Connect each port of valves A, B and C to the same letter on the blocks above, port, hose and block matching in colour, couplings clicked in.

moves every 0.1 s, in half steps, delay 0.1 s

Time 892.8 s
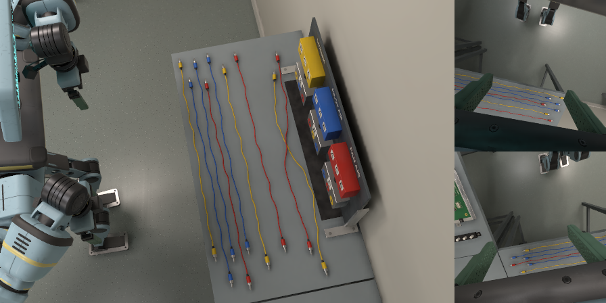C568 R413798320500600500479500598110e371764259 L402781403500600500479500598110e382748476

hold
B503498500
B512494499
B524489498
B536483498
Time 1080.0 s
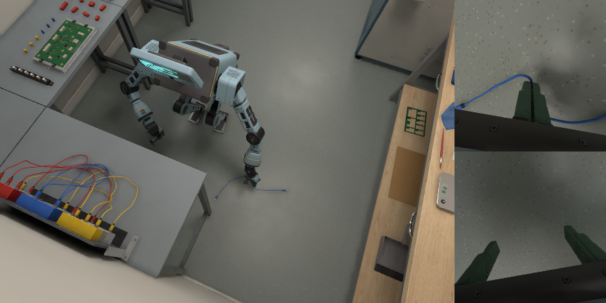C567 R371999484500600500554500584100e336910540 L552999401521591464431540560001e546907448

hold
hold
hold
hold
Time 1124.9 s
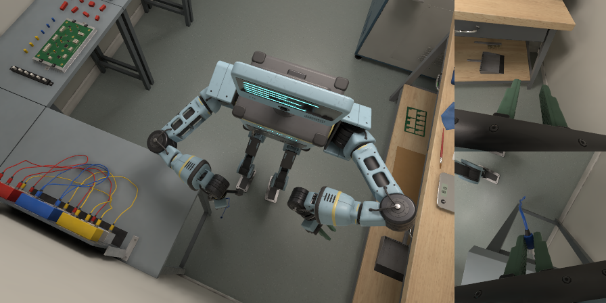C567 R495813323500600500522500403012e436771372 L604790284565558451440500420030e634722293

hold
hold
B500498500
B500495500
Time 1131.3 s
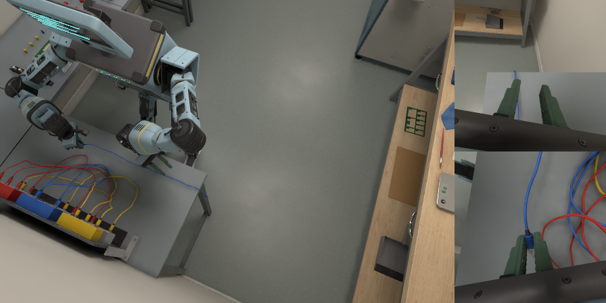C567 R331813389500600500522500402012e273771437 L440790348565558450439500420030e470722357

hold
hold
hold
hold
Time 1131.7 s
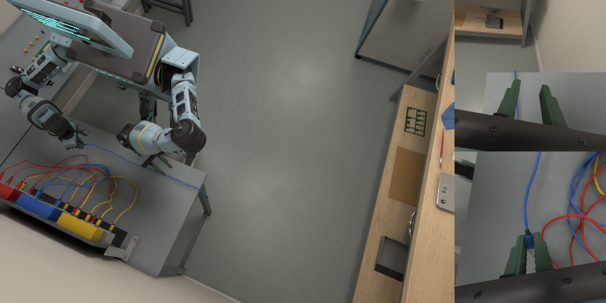C567 R331813388500600500522500402012e273771437 L440790348565558450439500420030e470722357

R489502505500504500500
R475504510500508500500
R455508518500514500500
R437510523500520500500
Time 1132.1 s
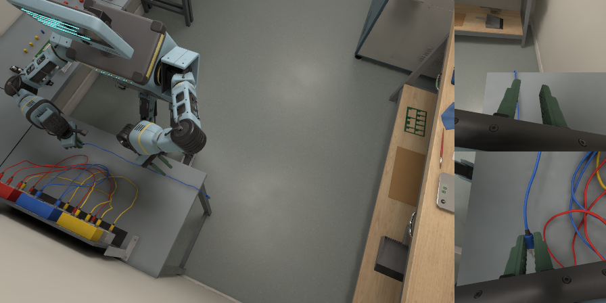C567 R328813389500600500519500402012e271771440 L440790348565558450439500420030e470722357

R426512528500526500500
R423514530500526500500
R423514530500526500500
R424512529500526500500
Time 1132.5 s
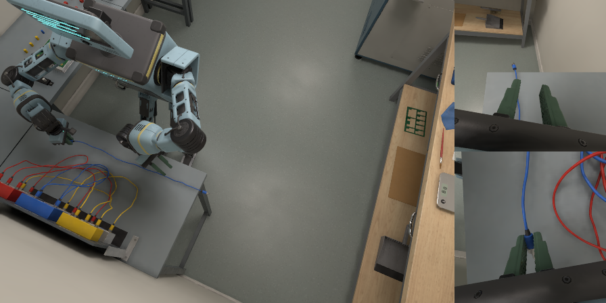C567 R314816395500600500502500400012e263771453 L440790348565558450439500420030e470722357

R421512529501526503500e473480566
R421514529499526502500e478476567
R422512528500526500500
R424512529500526500500
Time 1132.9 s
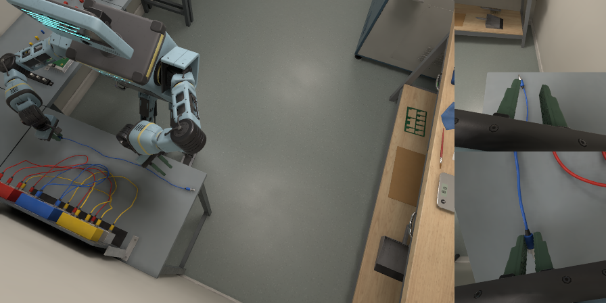C567 R297819402500600500482500402012e258767468 L440790348565558450439500420030e470722357

R432514527500520500500
R440514523500514500500
R452514519500508500500
R461514515
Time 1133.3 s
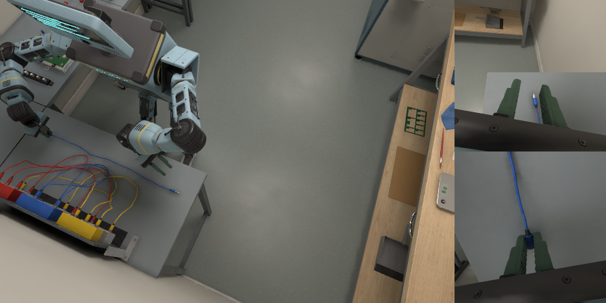C567 R282822407500600500467500406012e256764480 L440790348565558450439500420030e470722357

R465514513
R467514514
R467514514
R471512512
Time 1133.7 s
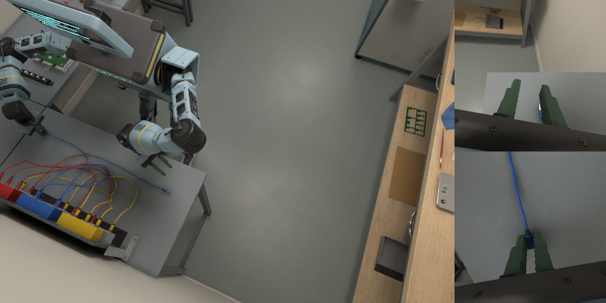C567 R274825411500600500466500406012e255762485 L440790348565558450439500420030e470722357

R477510509
R485506505
R493502503
hold
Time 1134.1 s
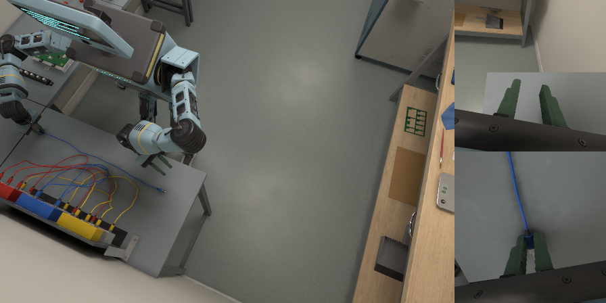C567 R269827413500600500466500406012e255761488 L440790348565558450439500420030e470722357

R500500500
hold
hold
hold
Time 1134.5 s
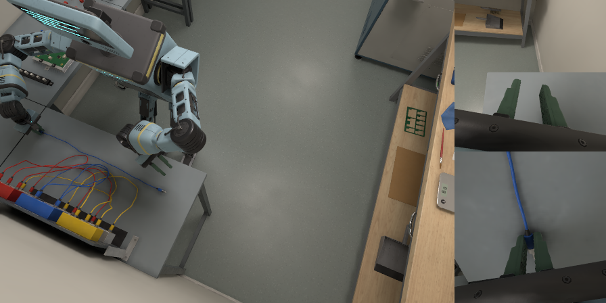C567 R269827413500600500466500406012e255761488 L440790348565558450439500420030e470722357

hold
hold
L483512493500496500497e472496496
L464524489500492500500e438490493
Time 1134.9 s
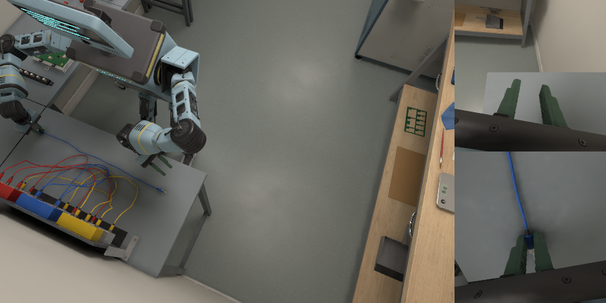C567 R269827413500600500466500406012e255761488 L440790348565558451440500420030e470722357

L444536483500490500500e412488492
Re500500500 L433544478500488500500e407508492
L433556478500486500500e416534490
L441566480500486500500
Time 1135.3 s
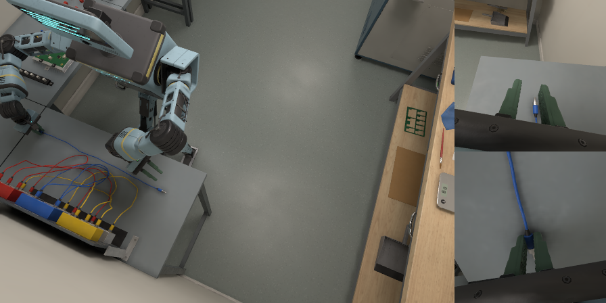C567 R268827413500600500466500406012e255761488 L427799344569557456447500415027e453721355

L453574484500486500500
L464574489500486500500
L476562493499490502500
L483544496499494502500
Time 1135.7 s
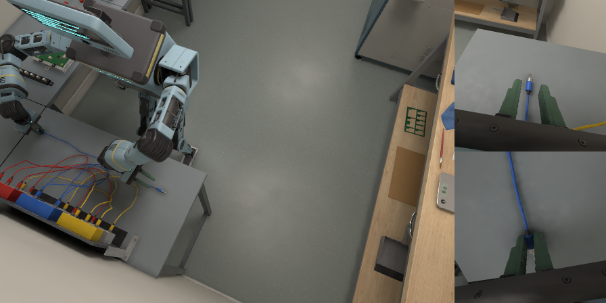C567 R269827413500600500466500406012e255761488 L418814341574557464456500410027e439734354

L492522497
hold
hold
L502500501
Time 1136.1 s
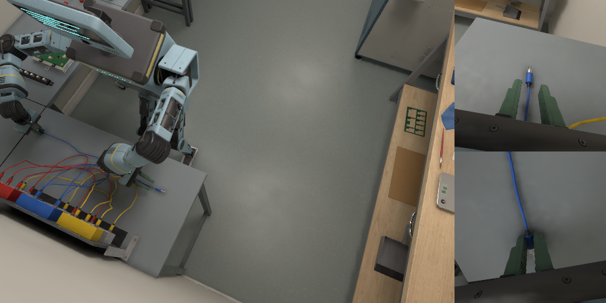C567 R269827413500600500466500406012e255761488 L416818341574557465458500409027e436739354

hold
L500500500
hold
hold
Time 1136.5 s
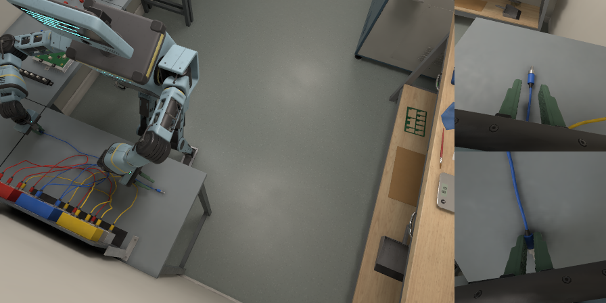C567 R269827413500600500466500406012e255761488 L416818341574557465458500409027e436739354

L513506487500498500513
L524514475500496500500
L529524474502494501500
L529526478
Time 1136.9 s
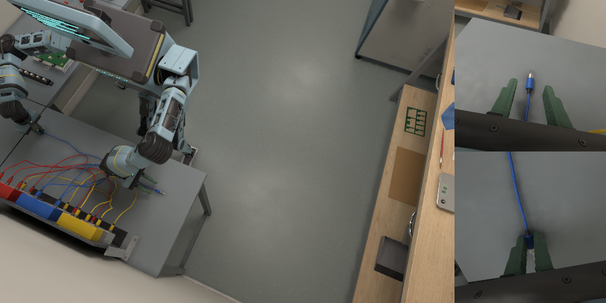C567 R269827413500600500466500406012e255761488 L419820338575557467460500409040e438740354

L522524485500498500500
L514520493e500506500
L507512497
hold
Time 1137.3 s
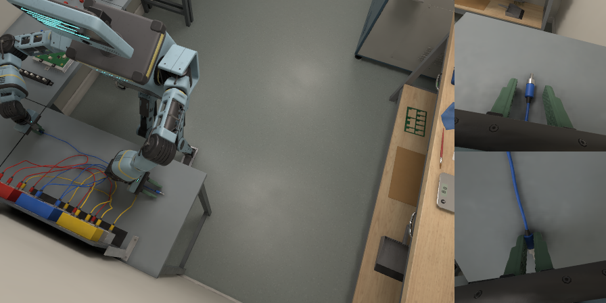C567 R269827413500600500466500406012e255761488 L424825335575558468461500408040e441743353

hold
L500500500500500500460
hold
hold
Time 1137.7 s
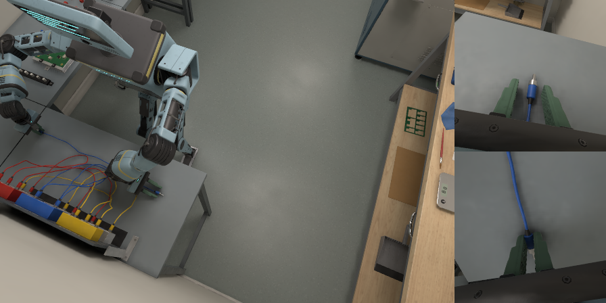C567 R269827413500600500466500406012e255761488 L424825335575557468461500408029e440742353

hold
hold
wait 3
R500500500500500500518
hold
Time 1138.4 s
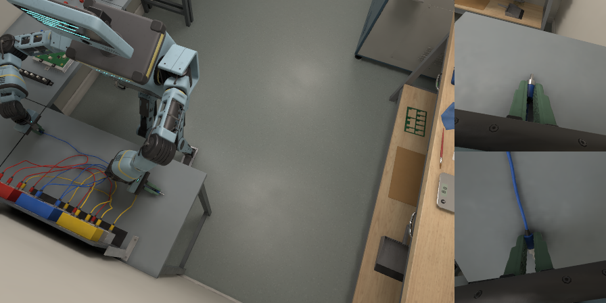C567 R269827413500600500466500406012e255761488 L424825335575558468461500408011e440742353

hold
hold
R503488499
R506464499
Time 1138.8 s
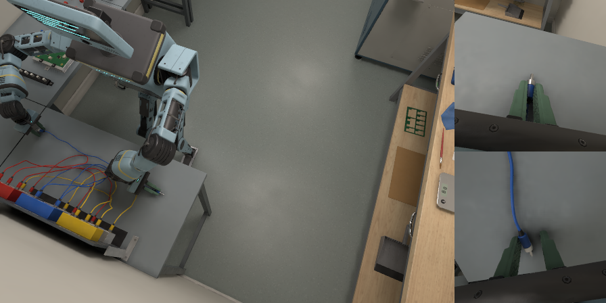C567 R269827413500600500466500406030e255761488 L424825335575558468461500408011e440742353

R513448494
R527444489
R529458488500478500500
R516480494500436500500
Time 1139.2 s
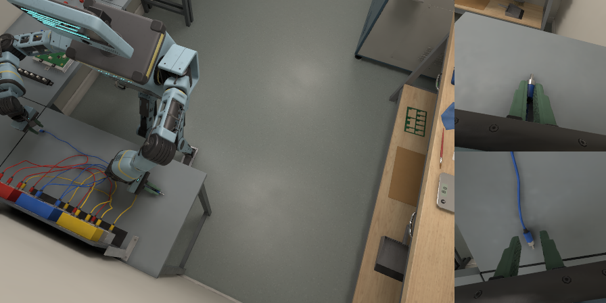C567 R273816411500600500468500405030e255760487 L424825335575557468461500408011e440742353

R504496498500406500500e498492496
R500500500500398500500
R499500502500396500500
R500502500501396503500
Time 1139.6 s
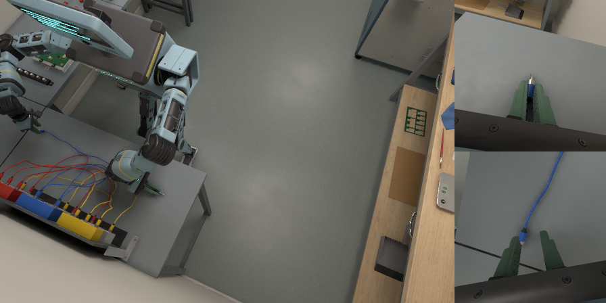C567 R274815411500600500534500406030e255758486 L424825335575557468461500408011e440743353

R500502500501396503500
R500500500500396500500
R500500500500396500500
R500500500500396500500e498492499
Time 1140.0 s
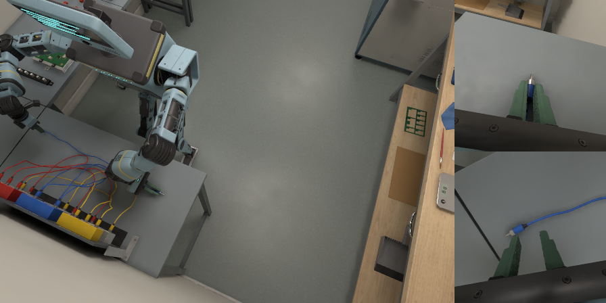C567 R274815411500600500590500457030e255759486 L424825335575558468461500408011e441742353

R500500500500396500500
R498500499499396502500
R500500500499396502500
R500500500499396502500
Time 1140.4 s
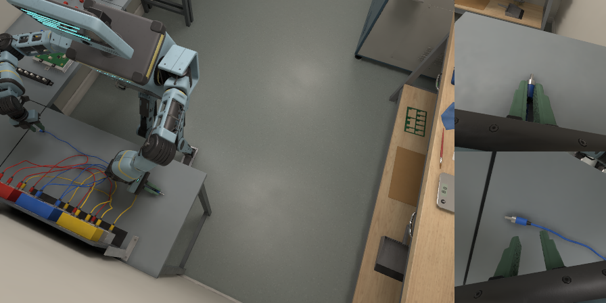C567 R274815411500600500595500533030e254758486 L424825335575558468461500408011e441743353

R500500500502396501500
R500500500502396501500
R500500500500420500500e499492502
R500500500500460500500
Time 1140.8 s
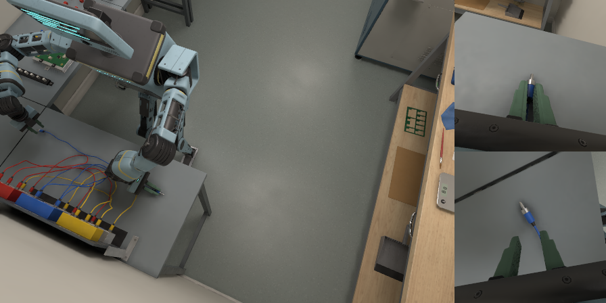C567 R274815411500600500546500589030e254758485 L424825335575558468461500408011e441743353

hold
hold
hold
hold
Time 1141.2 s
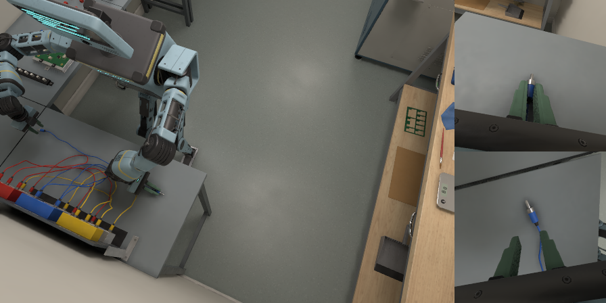C567 R274815411500600500537500593030e254757485 L424825335575557468461500408011e440742353

R502502501503500509497
R503502499507500519500
R506504499511500527500
R506504499513500530500
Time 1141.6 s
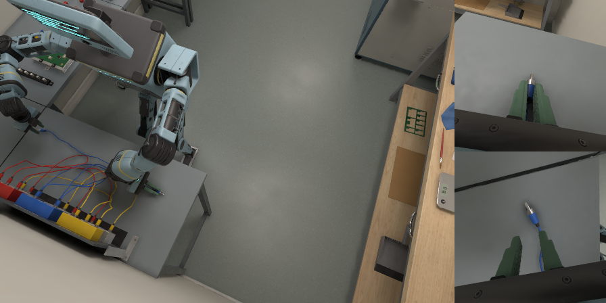C567 R274815411491600504537500593027e254758483 L424825335575557468461500408011e440742353

R507504497512500532500
R504504498512500532500
R504504498512500532500
R506504499512502532500e513506444
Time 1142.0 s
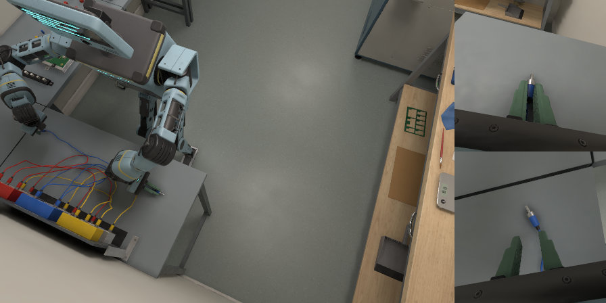C567 R275816410468594513537500593027e256761472 L424825335575558468461500408011e440742353

R506506499514502533500e512496441
R504506498514500533500e514490439
R504506498513500530500e514474435
R504506498513500530500e518456428
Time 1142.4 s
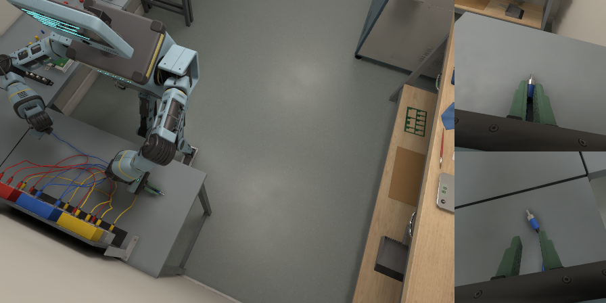C567 R276818410446582522538500593027e259762460 L424825335575557468461500408011e440742353

R506504499512500532500e526452424
R506504499512500532500e532454423
R504506501511500527500e533464431
R501502498509500523500e532474444
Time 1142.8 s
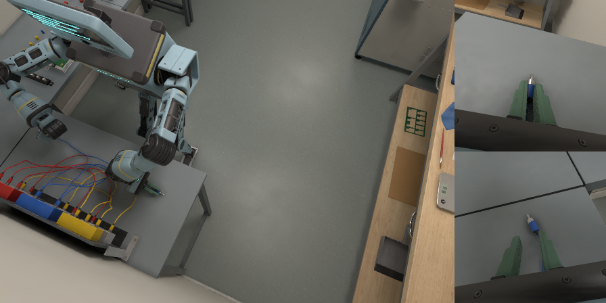C567 R277819409429564529537500593027e264752444 L424825335575557468461500408011e440742353

R501500498506500513500
hold
hold
hold
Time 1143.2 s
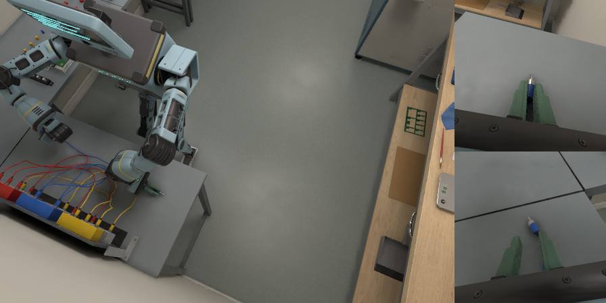C567 R277819409424557531537500593027e268749436 L424825335575557468461500408011e441743353

hold
hold
hold
hold
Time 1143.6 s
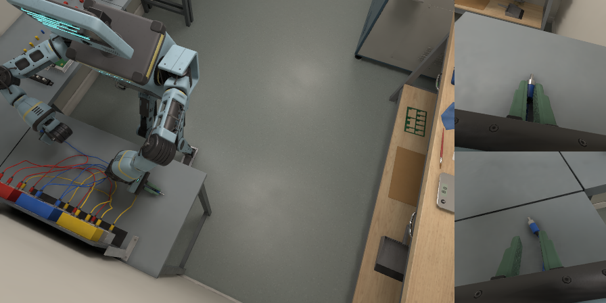C567 R277819409424557531537500593027e268749436 L424825335575558468461500408011e441743353

R488506511500490500495e495484508
R474512521500478500500e486480522
R467518524500470500500e478488533
R467526521500470500500e476496537
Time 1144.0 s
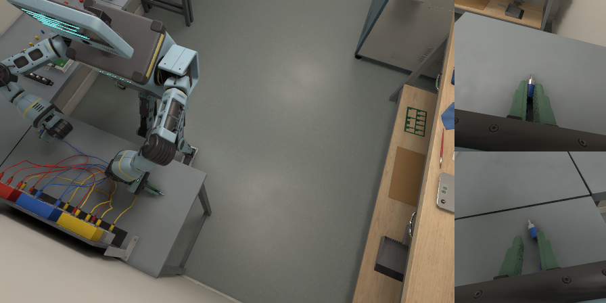C567 R274821412421557522527500596022e267746439 L424825335575558468461500408011e440742353

R472524513500480500500
R482522505 L500500500
R492514502
hold
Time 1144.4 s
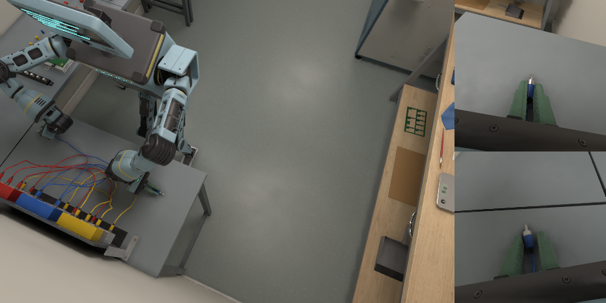C567 R269826415419557513516500599022e263747444 L424825335575558468461500408011e441742353

hold
R500500500500500500478
hold
hold
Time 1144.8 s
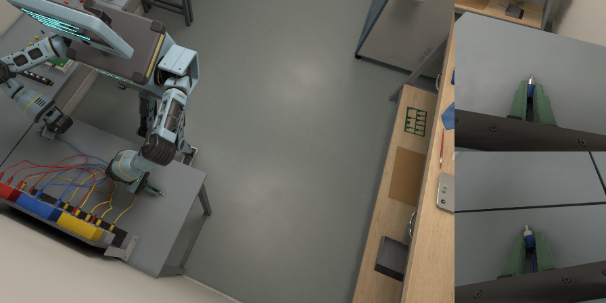C567 R269826415419557513516500599012e263747444 L424825335575558468461500408011e441743353

hold
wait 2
R504484498 L497478501500504500500
R505466496500498500500 L493456500500508500500
R508446491500492500500 L488434497500518500500
